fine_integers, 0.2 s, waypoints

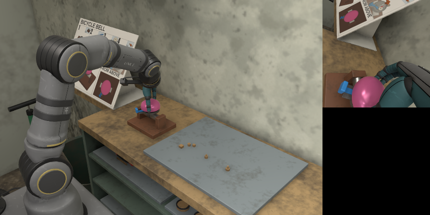R 503 146 90, -1 0 -100, 74 67 -1, 59, tips 12 3 105, 18 75 105, 3 74 105. Base. Camera -153 -652 634, 58 66 -48, 74 -68 -3
50274,14551,8986,-12743,-28631,90,5928,1215,268,10483,1845,7470,10515,282,7442,10477,0,0,0

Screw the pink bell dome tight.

50253,14501,8952,-18964,-24945,69,4430,1315,1168,10483,1745,6770,10515,282,7142,10477,-3,-2,-1
